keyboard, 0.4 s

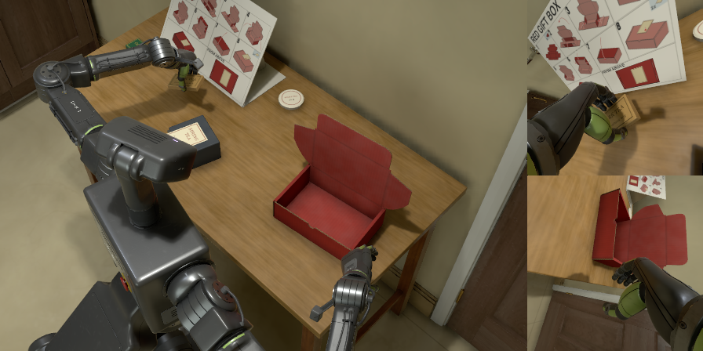R 234 1388 746, 58 79 19, -31 -1 95, 50, tips 15 14 124, 21 79 125, 4 79 125, -12 80 122, -27 82 109. L -247 1411 1432, -1 100 0, -34 -1 -94, 53, tips 15 -14 124, 21 -81 125, 4 -81 126, -13 -79 121, -27 -77 109. Base. Camera 1497, -1 80 60, 100 1 0

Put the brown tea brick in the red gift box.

R> x1 L> d15 r22 s40 e16 x15 ring 0 1 0
